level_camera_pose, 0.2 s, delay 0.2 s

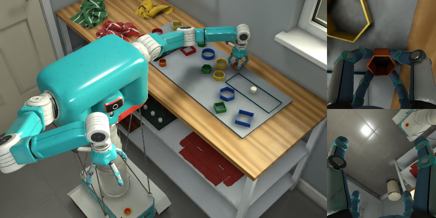R -202 1072 696, 0 100 0, 74 0 67, 126, tips 0 -73 123, 72 0 123, 0 72 123, -72 0 123. L 384 1421 1592, 0 100 0, 2 0 100, 42, tips 0 28 123, 28 0 123, 0 -28 123, -28 0 123. Base. Camera 1459, -1 75 67, 100 2 0
R450768424500600500574500567126t500500500i500500500m500500500r500500500 L596855648500600500502500600042t500500500i500500500m500500500r500500500 B500500500

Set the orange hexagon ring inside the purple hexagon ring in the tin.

L596850648500600500502500600025t500492497i487500495m500512496r512500496
